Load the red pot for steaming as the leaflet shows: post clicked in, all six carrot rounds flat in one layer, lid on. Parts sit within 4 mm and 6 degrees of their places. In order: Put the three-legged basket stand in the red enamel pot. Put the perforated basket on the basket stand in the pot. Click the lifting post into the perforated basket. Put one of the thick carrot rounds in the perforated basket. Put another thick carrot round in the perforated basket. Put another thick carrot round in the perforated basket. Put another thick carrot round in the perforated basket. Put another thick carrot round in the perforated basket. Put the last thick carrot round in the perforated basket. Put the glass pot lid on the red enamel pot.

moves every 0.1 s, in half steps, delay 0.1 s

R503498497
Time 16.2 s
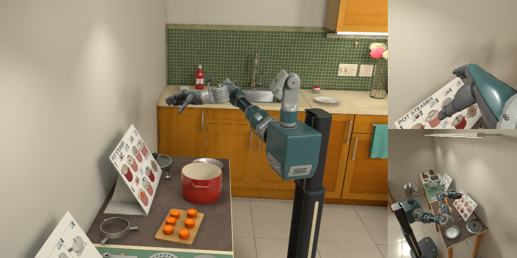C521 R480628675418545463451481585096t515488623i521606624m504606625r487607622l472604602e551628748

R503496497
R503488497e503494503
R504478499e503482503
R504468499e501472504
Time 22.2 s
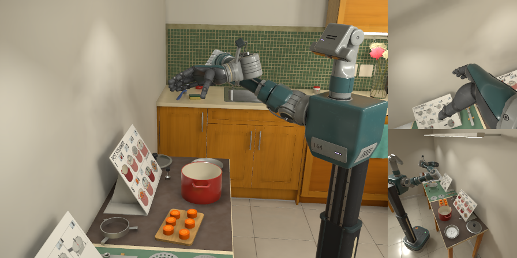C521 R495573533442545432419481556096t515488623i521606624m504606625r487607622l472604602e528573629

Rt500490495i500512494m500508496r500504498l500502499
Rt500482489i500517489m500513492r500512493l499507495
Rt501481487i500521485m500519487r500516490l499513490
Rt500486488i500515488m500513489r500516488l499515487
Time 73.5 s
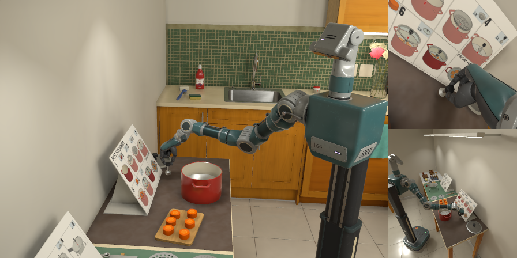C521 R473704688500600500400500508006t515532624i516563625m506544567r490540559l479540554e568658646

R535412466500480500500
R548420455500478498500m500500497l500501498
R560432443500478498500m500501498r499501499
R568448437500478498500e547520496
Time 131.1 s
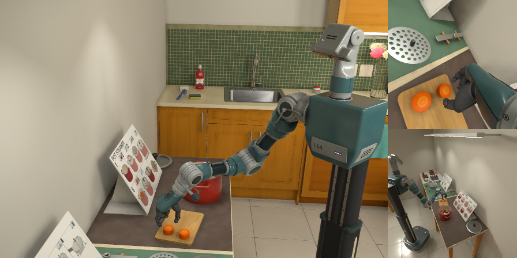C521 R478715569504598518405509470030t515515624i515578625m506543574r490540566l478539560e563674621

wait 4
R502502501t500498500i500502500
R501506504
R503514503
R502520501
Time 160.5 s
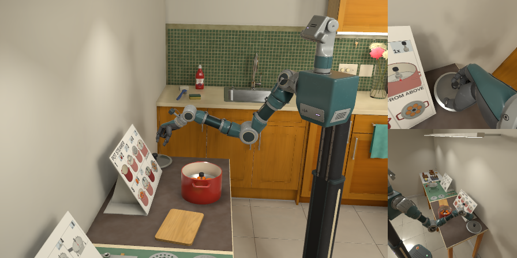C521 R460694725457585469442500582028t515517625i515577626m506544574r490540566l479539559e576675708

R489512528487528522500
R490514527488528524500
R490516525488528524500
R489520528488528524500
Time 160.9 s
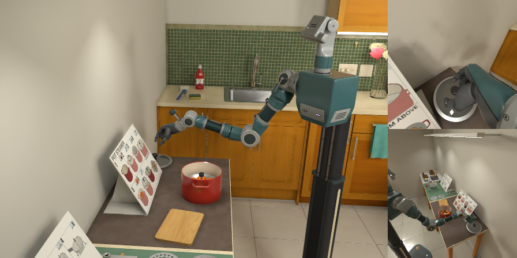C521 R457697730439574471458500591028t515517625i515577626m506544574r490540566l479539559e578677703

R487526528490528525500
R487536528492526525500
R489546521495520520500
R493550514497512513500
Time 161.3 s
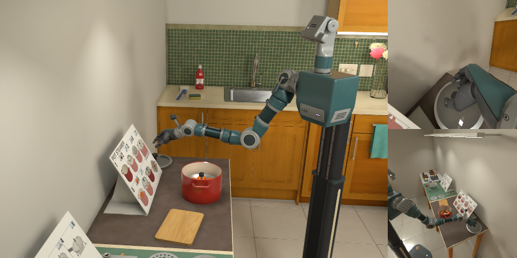C521 R453706736423560480475501597028t515517625i515577626m506544574r490540566l479539559e576677696

R500540506
R502526501
hold
R504500499
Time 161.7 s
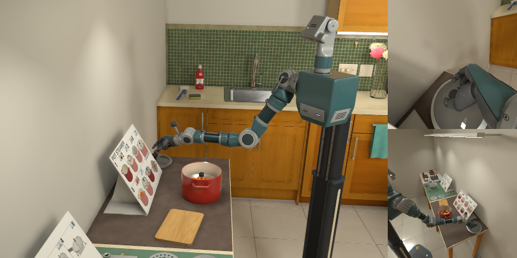C521 R452711737422559481476501597028t515517625i515577626m506544574r490540566l479539559e575676695

R504498499
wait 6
R504496501
hold
hold
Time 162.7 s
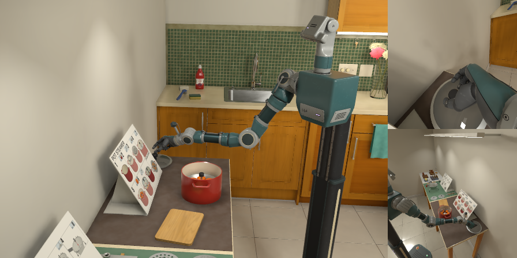C521 R453711737422559481477500597028t515517625i515577626m506544574r490540566l479539559e575676695

hold
R502500500t500497500i500502500
R504502501
R504508501500502500500
R504514501
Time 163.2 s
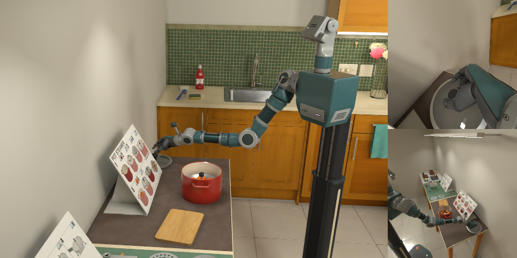C521 R453713738422559481477500597032t515515625i515579626m506544574r490540566l479539559e575676694

R504520499
R504522499
R504522499
R504518499
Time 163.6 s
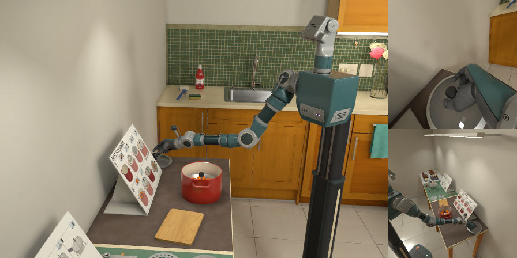C521 R453717737422559481477500597032t515514625i515579626m506544574r490540566l479539559e574675694

R504512499
R504506499
hold
R502498500
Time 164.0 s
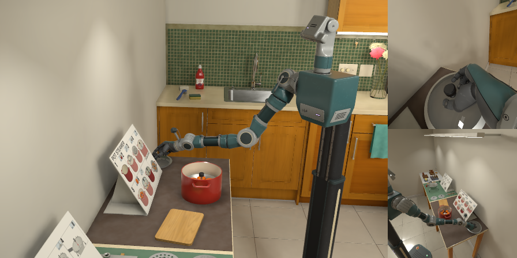C521 R453719737422559481477500597032t515514625i515579626m506544574r490540566l479539559e573675694

hold
hold
Rt500503500i500497500
Rt500506500i500495500
Ri500494500
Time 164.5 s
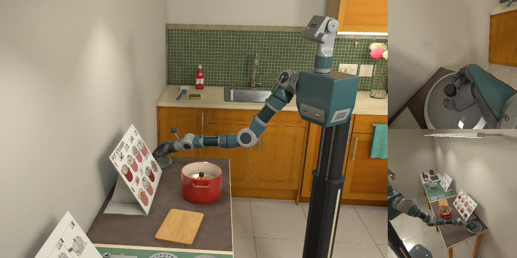C521 R453719737422559481477501597028t515517625i515577626m506544574r490540566l479539559e573675694

Rt500505500i500494500
Rt500505500i500494500
Rt500505500i500494500
Rt500505500i500494500
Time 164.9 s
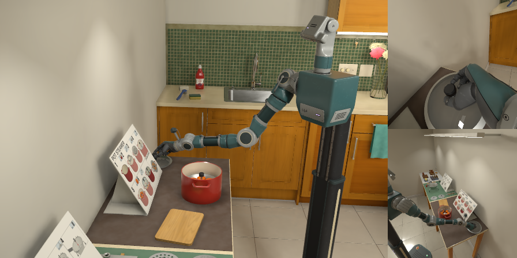C521 R453719737422559482477500597018t515523625i515569626m506544574r490540566l479539559e573675694

Rt500501499i500498499
R504498499t501516496i502483495m500500499r500500499l500500499
Rt503532488i505469487m500500497r500500497l500500497
R504496499t505542481i508460480
R504488499i505460480m500500497r500500497
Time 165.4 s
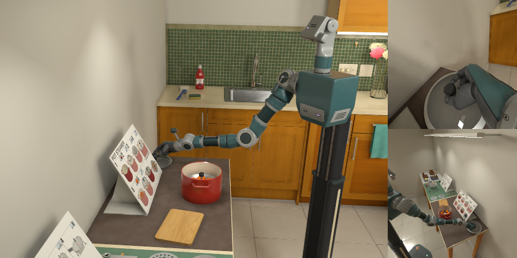C521 R453720737422559481477501597014t516526624i519568625m507544571r490540563l479539557e573675693

R504478501t503539482i501460479m500500497r500500497l501501498
R504464499m500500497l501501498
R504452499t507539483m500500497r500500497l501501498e506504509
R504432499m500500497r500500497l500500498e506504509
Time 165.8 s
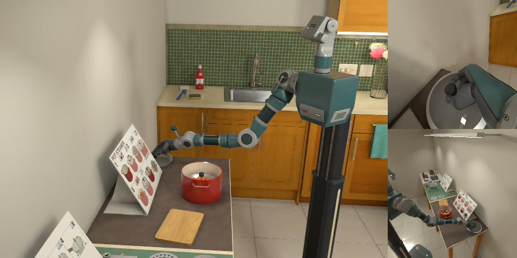C521 R453714737422559482478501597014t513526624i516568625m507544568r490540560l479540555e575676694

R504416501e502502508
R504402499500500502500t508539482m500500497r500501497l500500498e498498507
R504396499e492496508
R504390499e486492510
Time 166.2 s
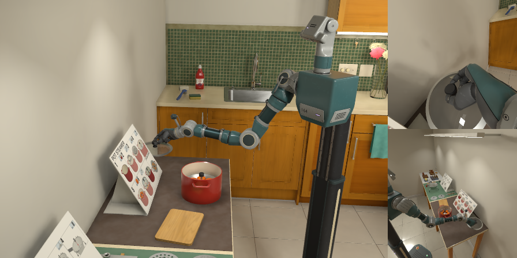C521 R453692738421559482478500597015t514526624i516568625m507544564r490541557l479540552e576677695

R505390495500496500500t508539482i507460480m500501498r499501499l500501499
R510392489500490500500
R516398481500484500500
R526416471500482502500r500502499
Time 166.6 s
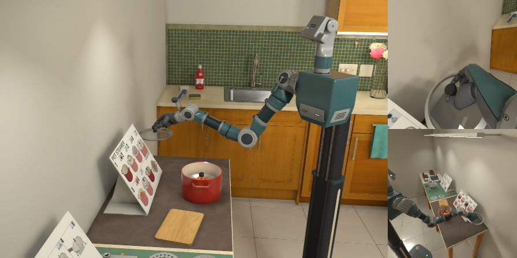C521 R455673735423559477472501596015t516526624i515568625m507545562r490542556l478541551e573675697

R533436460500480502500
R542460446500476500500
R548476436500476500500e534518512
R555490426500474500500
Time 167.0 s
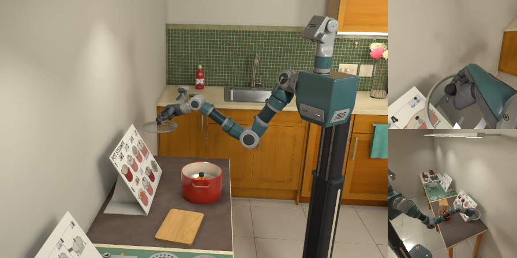C521 R462663724427559465457500590015t516526624i515568625m507545562r490543556l478541551e578678699

R562496420500470500500
R563498416500470500500
R563500416498470500500e550520508
R563500416498470500500e553516536
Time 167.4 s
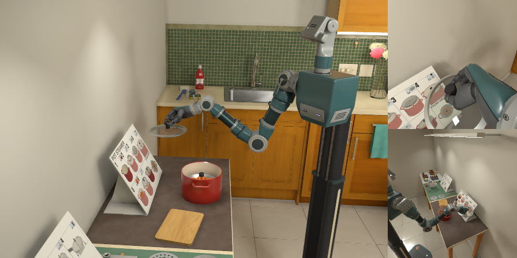C521 R477663703438559449437500577015t516526624i515568625m507545562r490543556l478541551e589683699

R565500415500470500500e551512538
R565498415500470500500e543510522
R562498414498470500500e539508515
R560500412498470500500e535502539
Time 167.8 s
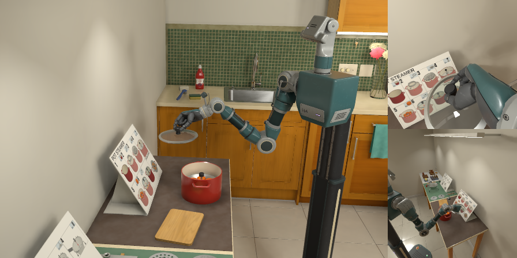C521 R489663687448559438423500564015t516526624i515568625m507545562r490543556l478541551e600685704

R562500414500468500500e531498540
R563498418500468500500e526500522
R561498416500470500500e522502507
R556502420500474500500e519504501
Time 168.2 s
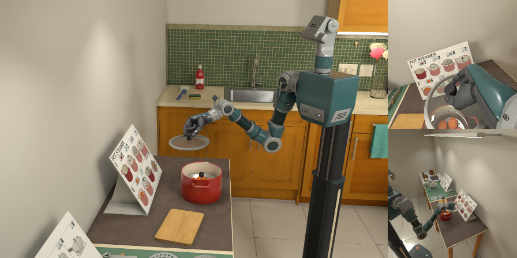C521 R502663668463560429411499545015t516526624i515568625m507545562r490543556l478541551e606686708

R552508429498476499500
R543524443498478499500t504539482e523500517
R536540454500480500500e523492542
R527558468500484500500e529492542
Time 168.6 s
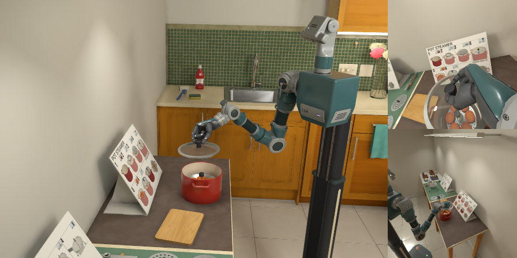C521 R511670653477560423404500528015t516526624i515568625m507545562r490543556l478541551e611686711

R519568479500488500500e533496525
R511564487e530498511
R507552494500498500500e522498507
R504534499
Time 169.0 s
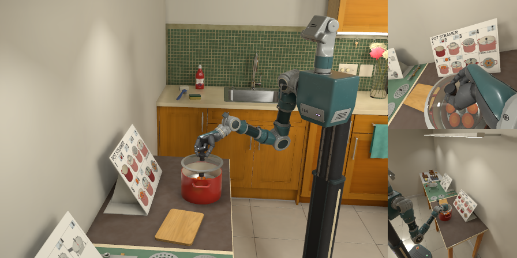C521 R513682651480560422403500525015t515526624i515568625m507545562r490543556l478541551e618685714

R502520501
R502506500
hold
hold
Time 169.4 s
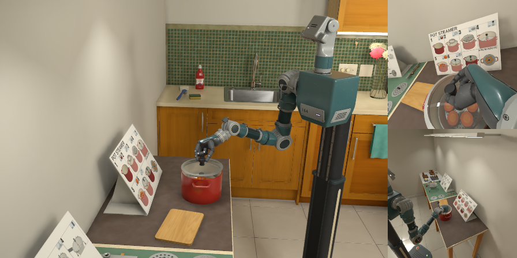C521 R513685651480560422403500525015t515526624i515568625m507545562r490543556l478541551e619685714

hold
hold
hold
hold
